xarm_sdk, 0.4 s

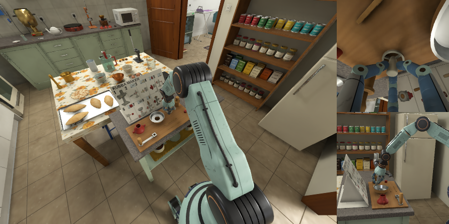R 617 -138 47, 27 -19 -94, 81 58 11, 17, tips 0 -17 146, 14 8 146, -14 8 146. Base. Camera 41 173 731, 59 -31 -75, -47 -88 0
arm.set_servo_cartesian([616.9, -137.8, 47.2, 173.3, 18.2, 123.6])
arm.set_gripper_position(101)
arm.move_thumb(0.0, -17.5, 146.3)
arm.move_index(13.8, 8.2, 146.2)
arm.move_middle(-13.6, 8.1, 146.3)
base.move(0.0, 0.0, 0.0)

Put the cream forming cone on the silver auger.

arm.set_servo_cartesian([614.1, -139.3, 59.8, 176.4, 20.7, 124.9])
arm.set_gripper_position(7)
arm.move_thumb(0.0, -0.8, 137.9)
arm.move_index(-7.1, -4.2, 132.5)
arm.move_middle(7.2, -3.9, 132.7)
